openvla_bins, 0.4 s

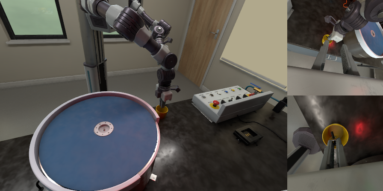R 110 70 825, -1 78 62, 36 58 -73, 8. L 111 -182 809, 10 95 -28, -85 -6 -52, 34. Camera 610, 9 -80 -59

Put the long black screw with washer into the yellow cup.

126 153 145 128 128 128 0 128 128 128 128 128 128 83
